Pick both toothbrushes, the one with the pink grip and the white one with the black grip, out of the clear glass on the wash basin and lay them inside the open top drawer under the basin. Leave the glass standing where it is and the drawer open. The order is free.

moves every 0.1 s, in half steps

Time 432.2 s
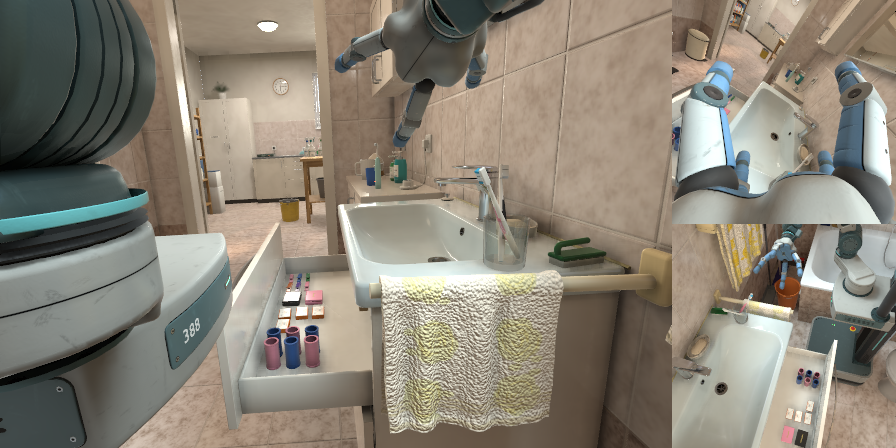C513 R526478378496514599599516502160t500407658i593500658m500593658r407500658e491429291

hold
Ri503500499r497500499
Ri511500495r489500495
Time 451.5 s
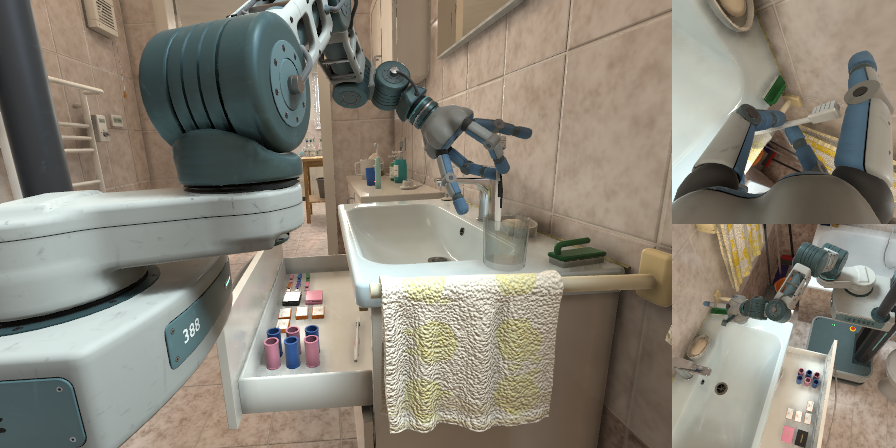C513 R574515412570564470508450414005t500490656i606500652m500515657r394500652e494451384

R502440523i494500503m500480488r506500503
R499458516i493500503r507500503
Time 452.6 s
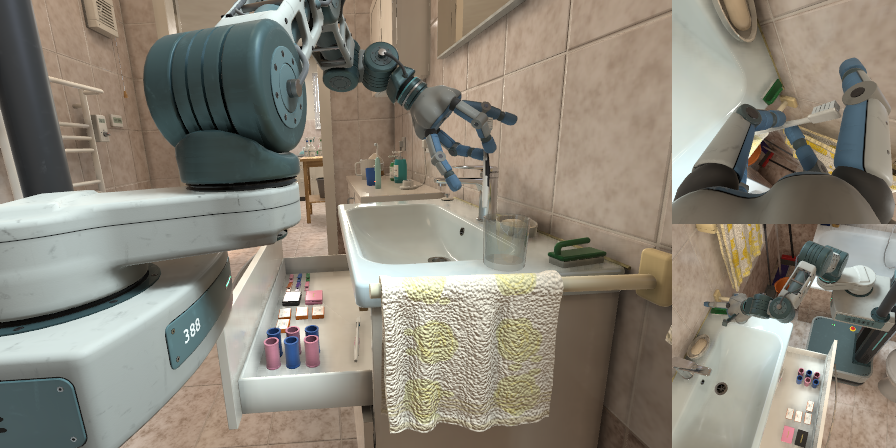C513 R570507416571565472512450414005t500490656i598500656m500515657r402500656e490448385

R408508523495478509500
R392514527495472511500
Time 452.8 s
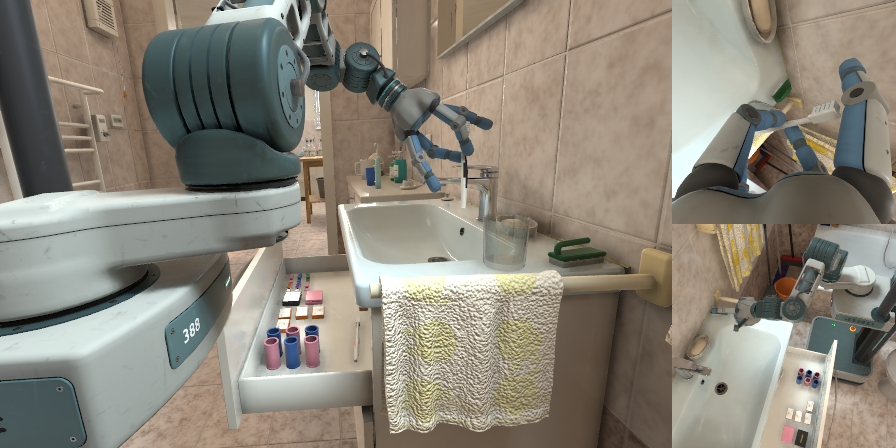C513 R560508419571566477520449416005t500490656i597500656m500515657r403500656e486445383

R383518531492472512500
R379522532492472512500
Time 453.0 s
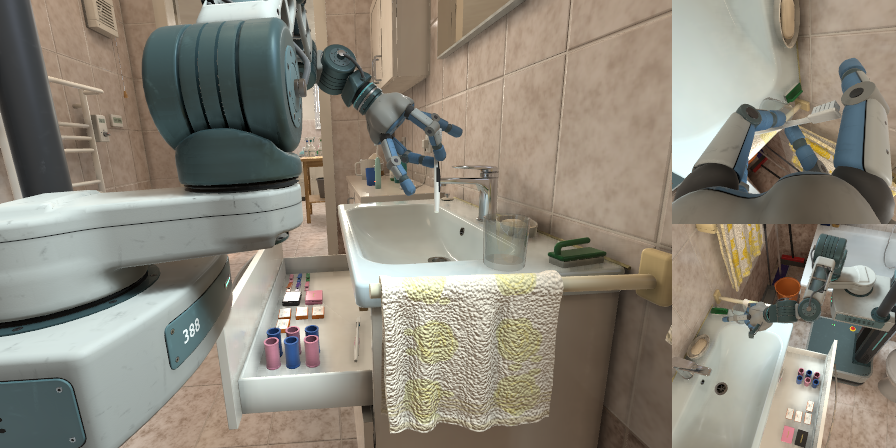C513 R548510422571569483531448420005t500490656i597500656m500515657r403500656e480442380

R380528532490472512500
R383532531488472513500
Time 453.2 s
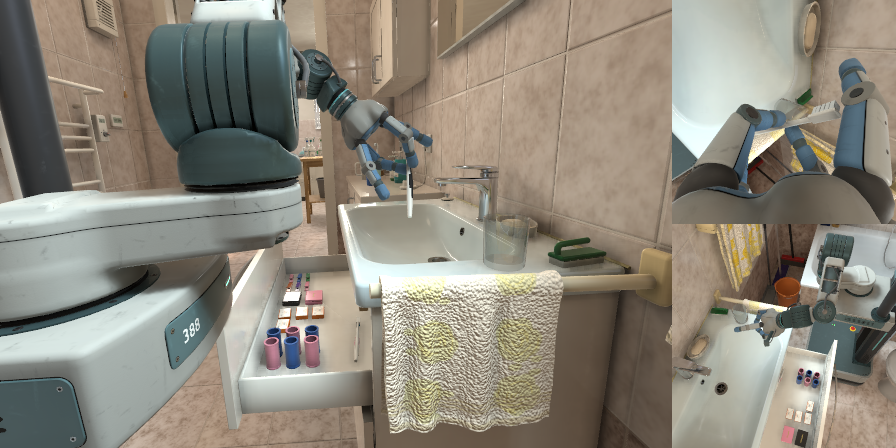C513 R532514426569571489544446428005t500490656i597500656m500515657r403500656e475440378

R385540531485472515500
R387550532485474515500
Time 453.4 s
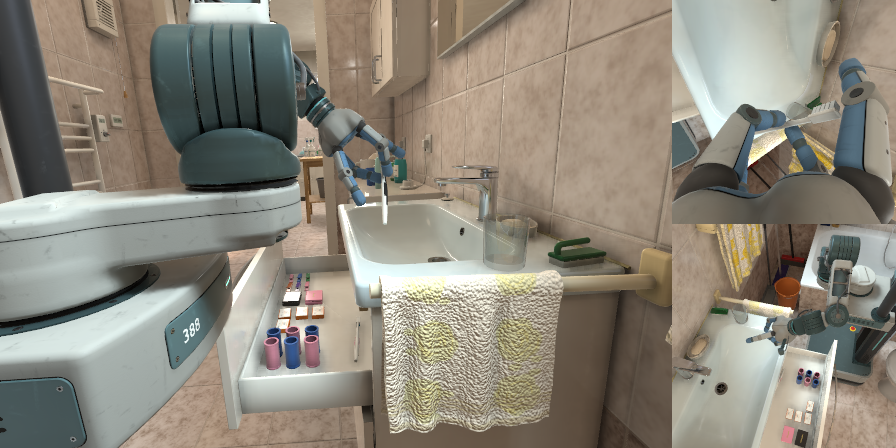C513 R520519430567574492553445436005t500490656i597500656m500515657r403500656e470440379

R394558530485474515500
R399566527485474515500
